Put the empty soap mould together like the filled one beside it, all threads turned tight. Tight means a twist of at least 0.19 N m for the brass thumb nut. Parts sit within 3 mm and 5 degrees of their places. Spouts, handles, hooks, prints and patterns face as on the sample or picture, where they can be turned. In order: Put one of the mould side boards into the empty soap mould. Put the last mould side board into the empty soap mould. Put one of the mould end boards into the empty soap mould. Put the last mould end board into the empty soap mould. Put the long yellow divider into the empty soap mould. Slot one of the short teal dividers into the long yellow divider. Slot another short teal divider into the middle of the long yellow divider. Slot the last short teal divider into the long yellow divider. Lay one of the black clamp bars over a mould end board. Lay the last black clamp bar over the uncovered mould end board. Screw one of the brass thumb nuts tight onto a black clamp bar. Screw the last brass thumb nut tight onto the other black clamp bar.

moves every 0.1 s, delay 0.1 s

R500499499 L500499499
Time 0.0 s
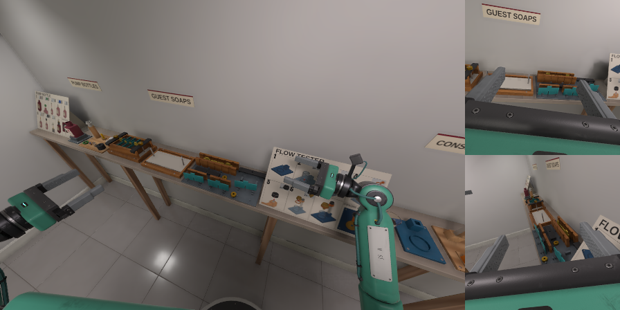C540 R548592340417507556556502583110e593652243 L396585322546508588588504453110e392646212

B501503499
B502511497
B504522494
B506533492
B508542489
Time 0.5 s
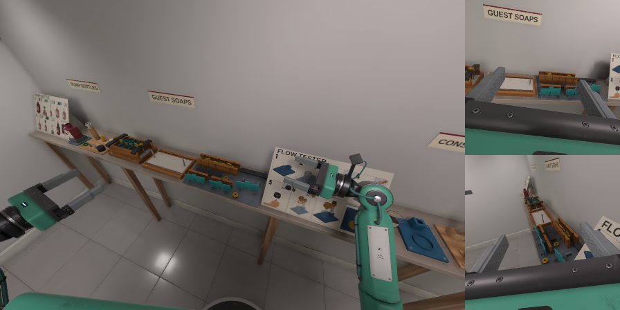C540 R547592341417507556556502583110e594652243 L396585323546508588588504454110e393646211

B510551487
B511558485
L499500499 B512562484
B512564483
B513567482
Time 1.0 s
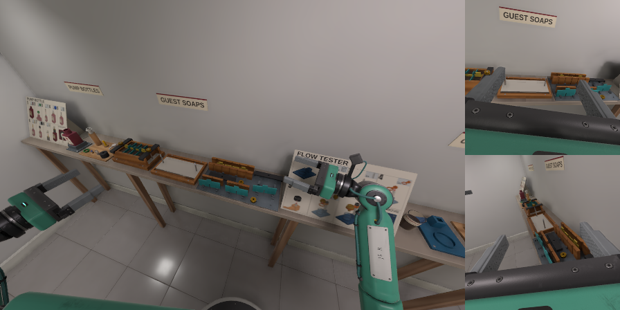C540 R548592341417507556556502583110e597652243 L396585323546508588588504453110e396646210

B513566482
B513564483
B511559485
B510552487
B508543488
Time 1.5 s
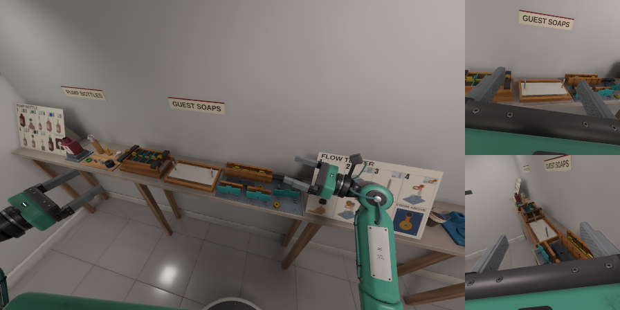C540 R548592340417507556556502583110e597652243 L396586322546508588588503453110e396646210

B506534490
B504525493
B503515497
hold
hold
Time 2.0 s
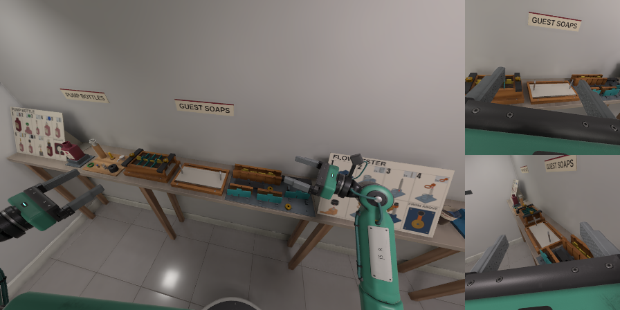C540 R548592340417507556556502583110e595652243 L397586322546508588588504453110e394646212

hold
hold
hold
hold
hold
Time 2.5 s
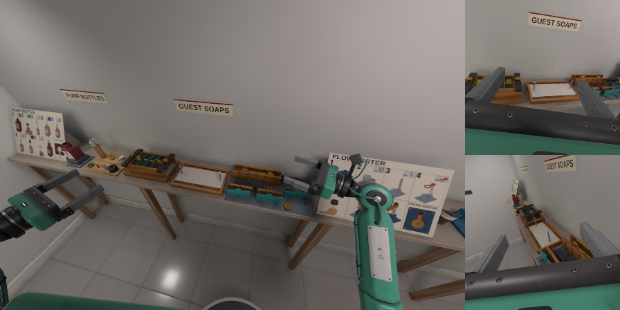C540 R548592341417507556556502583110e594652243 L396585322546508588588504453110e393646212

hold
R501501499 L501500499
R500506499e500507500 L500506499e500507500
R500513499e500515501 L500514499e499515500
R500520499e500521500 L500521499e500521500
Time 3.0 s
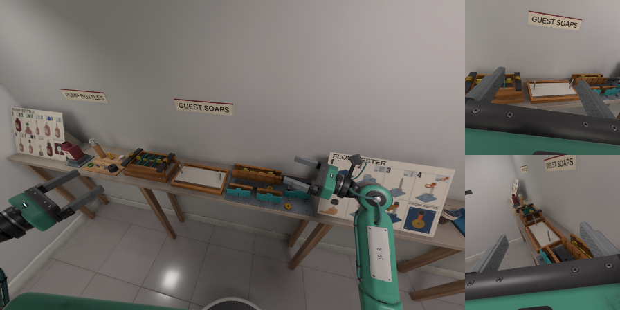C540 R548592341417507556556502583110e593651243 L396586322546508588588504453110e393645212

R501525499e499522497 L501525499e503523499
R501525499e499523497 L501524499e504523499
R501522499e499521499 L500521498e502521500
R500520499e500520500 L500519499e500520500
R500519499e501520501 L500519499e498520500
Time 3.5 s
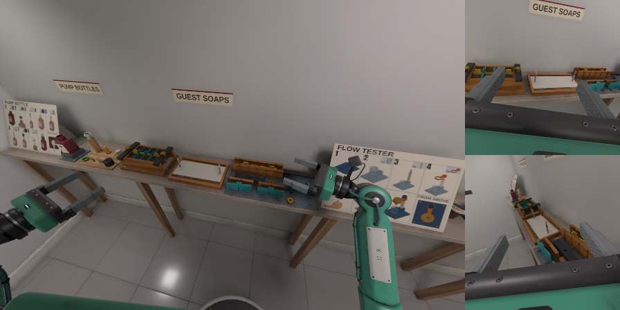C540 R548594341417507556556502583110e593652242 L396587322546508588588504453110e394645211

R500519499e501521501 L500519499e498521500
R501520499e500521501 L500520499e499521501
R501518499e500521502 L501518499e498521501
R500513499e502519506 L501513499e494519503
R500505499e502511505 L500505499e495511503
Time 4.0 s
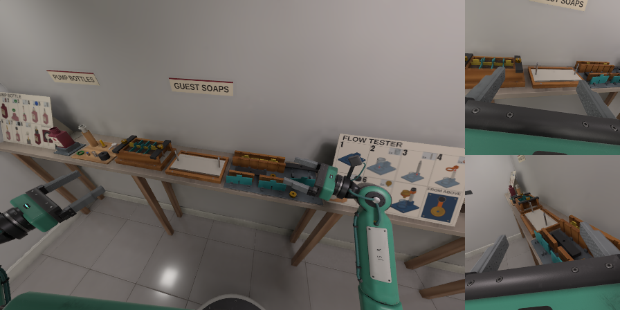C540 R548593341417507556556502583110e593652242 L396586322546508588588504453110e393645211

L500501499
hold
hold
hold
L505500501498503501490
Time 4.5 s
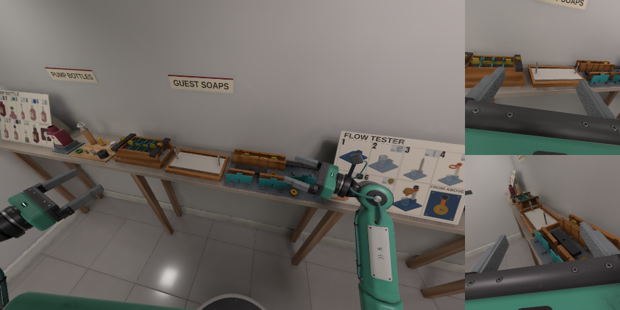C540 R548592341417507556556502583110e594652243 L396585322546508588588504453110e392646212

L511499504496507502477
R500500499 L523500511494511504500
L534501518493514505490
L542502523493515505500
L546503525493515506491
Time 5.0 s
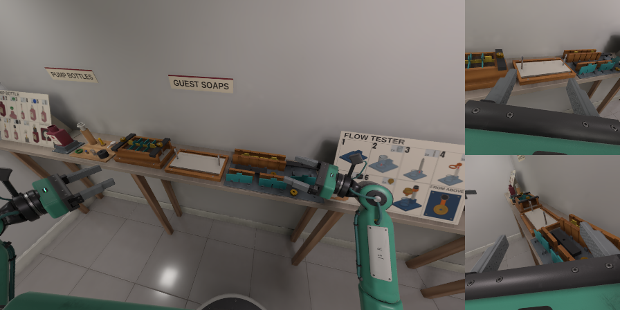C540 R548592341417507556556502583110e594652243 L408586329560519578578504438077e381641218

L548504525493514506500
L548505525494514506492
L547505525494513506500e477477552
L546504526495513506493e483477557
L546504526496513506500e491479559
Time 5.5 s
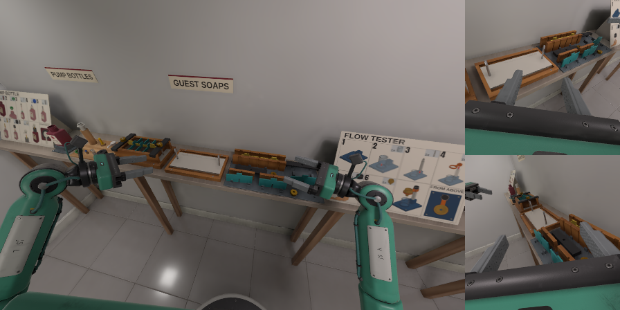C540 R548592340417507556556502583110e594652243 L433589342575534557560502420053e365629242

L545505526496513507492e500483561
L546506526496512507500e511487563
L546506526496512507493e521492562
L546507526497513507500
L546507527497513507492
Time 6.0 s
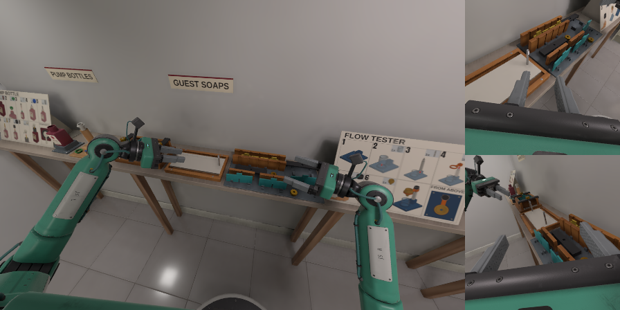C540 R548592340417507556556502583110e594652243 L457593356581548535539502408038e367621274

L546508527497513507500
L546508526498513507493
L545509525499513507500
L545509526499513508500
L544511526499513508500e547486542
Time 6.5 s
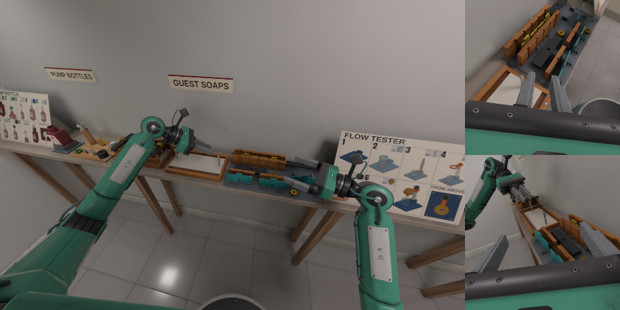C540 R548592340417507556556502583110e593652243 L481599371579560513515501401023e386617301

L543513525499513508500e548485537
L542515525500514509500e548482534
L540517524501514509500
L532519519501512508500
L524518514501511507500
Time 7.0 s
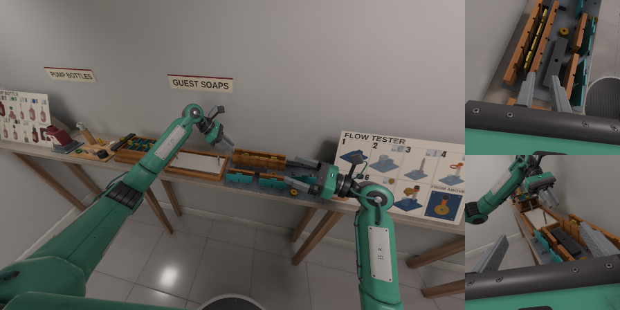C540 R547592340417507556556502583110e593652242 L503607384569572493489501401023e410607320

L514516508501509505500
L507513503501506504500
L502507500501503502500
hold
hold
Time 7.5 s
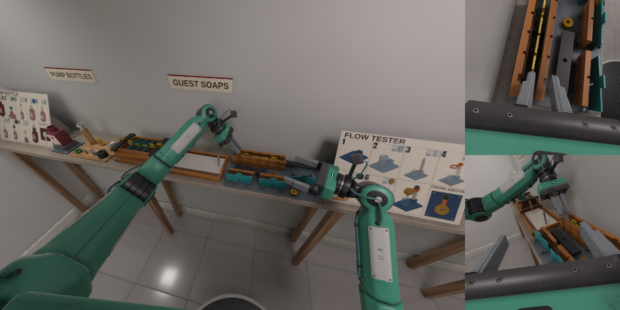C540 R547592340417507556556502583110e593652242 L508614387563577486477500403023e420602325

hold
hold
hold
L499498499
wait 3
L500503498
L501507498
L501510498500501500500
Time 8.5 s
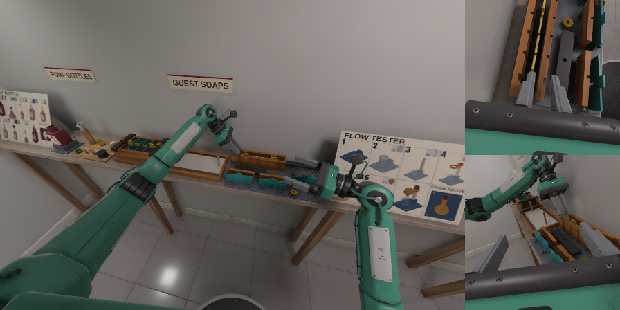C540 R547592340417507556556502583110e593652242 L508614387563577486477501403023e420602325

L501512498
L500515498
L499515498
L499511499
L499506499
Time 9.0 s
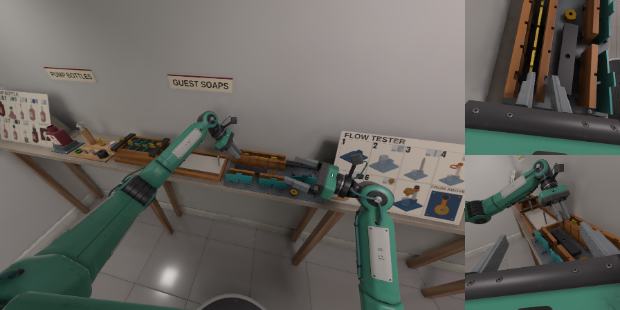C540 R547592340417507556556502583110e593652242 L508622386563577485476501403023e420605323

hold
L500500499
L500499499500500500477
hold
hold
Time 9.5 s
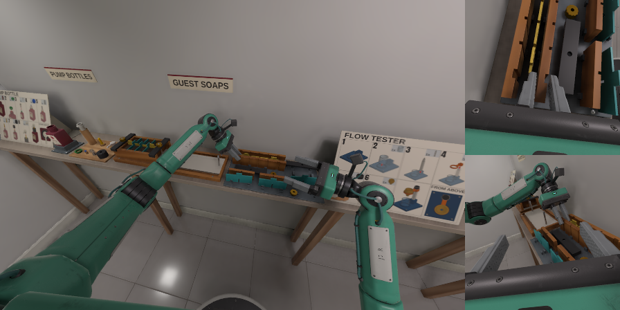C540 R547592340417507556556502583110e593652242 L508624386563577485476501403013e420606323

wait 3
L499494499
L499489499
L500479499
L500472499
L500468499
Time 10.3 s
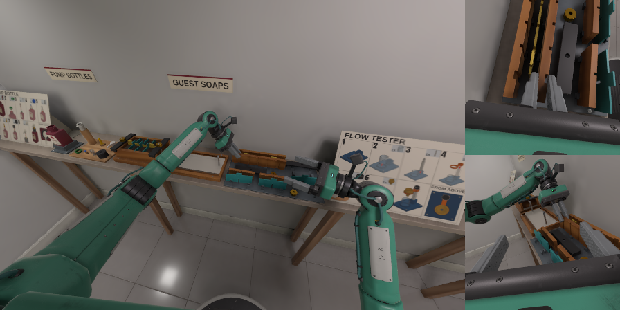C540 R547592340417507556556502583110e593652242 L508620386562577485476500403014e420604324

L500469498e505489506
L500476498
L500484499
L500492499
hold
